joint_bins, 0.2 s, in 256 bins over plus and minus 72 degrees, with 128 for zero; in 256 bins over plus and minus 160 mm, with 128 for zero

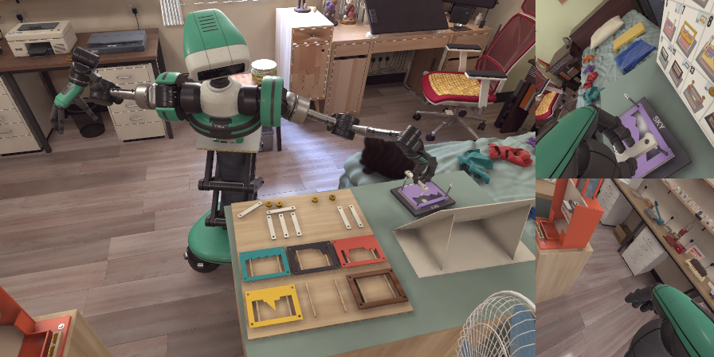R joints 133 102 -72 128 -100 115 -126, 327 -449 309, 0 0 -100, 76 -65 0, 96, tips 15 -12 123, 21 106 124, 4 106 125, -13 107 122, -28 104 102. L joints 4 69 41 80 21 -110 73, 306 754 129, 1 -2 -100, 43 -90 2, 12, tips 15 -34 124, 24 -61 125, 6 -61 125, -10 -43 56, -22 -41 51. Torso joints 192. Base. Camera 1248 294 925, -75 -7 -66, -9 100 0

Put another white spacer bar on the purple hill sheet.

128 128 128 128 128 128 128 255 128 128 128 128 128 128 128 128 128 128 128 128 128 128 128 128 128 127 127 128 128 129 0 128 128 128 128 128 128 128 128 128 128 128 128 128 128 128 128 128 128 128
